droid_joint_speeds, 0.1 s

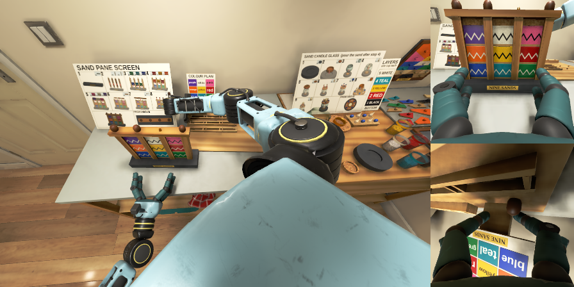R joints 61 36 -80 59 18 -91 10, 588 -472 51, 15 -83 -54, 94 28 -18, 37, tips 19 -27 131, 19 26 131, -19 95 113, -19 -92 115. L joints 20 37 -80 106 77 32 42, 398 -54 74, 65 -75 9, -75 -66 0, 110, tips 19 63 131, 19 -63 131, -19 -63 131, -19 63 131. Torso joints 695. Base. Head -49 55. Camera 101 -55 584, 37 -43 -82, -75 -66 0

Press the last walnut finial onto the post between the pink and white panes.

[0.01, -0.13, 0.11, -0.22, 0.08, 0.10, 0.09, 0.67, 0.000, 0.000, 0.000, 0.000, 0.000, 0.000, 0.000, -0.014, 0.014, 0.000, 0.000, 0.000, 0.00, 0.00, 0.00, 0.00, 0.00, 0.00, 0.00, 0.02, 0.000, 0.000, 0.000, 0.000, 0.000, 0.000, 0.000, 0.000, 0.000, 0.000, 0.000, 0.000, 0.000, 0.000, 0.000, 0.00, 0.00, 0.00]
